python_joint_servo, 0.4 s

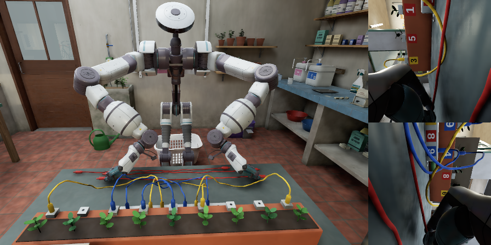R joints 104 36 -123 99 16 -99 71, 738 -325 36, 6 -85 -53, 99 -1 14, 0, tips 20 48 154, 25 68 156, 8 55 90. L joints 105 39 -125 98 12 -92 69, 760 363 36, 12 84 -52, -99 5 -15, 0, tips 20 -48 153, 24 -69 156, 9 -54 90. Torso joints 480. Base. Camera 1457 -15 602, -92 5 -39, 5 100 0
right.servo_j([1.814, 0.625, -2.149, 1.729, 0.283, -1.722, 1.232])
right.gripper.move(0.000)
right.move_thumb(0.020, 0.048, 0.154)
right.move_index(0.025, 0.068, 0.156)
right.move_middle(0.008, 0.055, 0.090)
left.servo_j([1.837, 0.683, -2.182, 1.710, 0.216, -1.602, 1.205])
left.gripper.move(0.000)
left.move_thumb(0.020, -0.048, 0.153)
left.move_index(0.024, -0.069, 0.156)
left.move_middle(0.009, -0.054, 0.090)
torso.move(0.480)
base.move(0.000, 0.000, 0.000)

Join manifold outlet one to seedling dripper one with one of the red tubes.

right.servo_j([1.817, 0.628, -2.149, 1.735, 0.282, -1.726, 1.230])
right.move_thumb(0.022, 0.057, 0.152)
right.move_index(0.026, 0.059, 0.153)
right.move_middle(0.008, 0.055, 0.089)
left.servo_j([1.840, 0.686, -2.182, 1.715, 0.218, -1.605, 1.202])
left.move_thumb(0.022, -0.055, 0.151)
left.move_index(0.025, -0.062, 0.153)
left.move_middle(0.009, -0.054, 0.089)
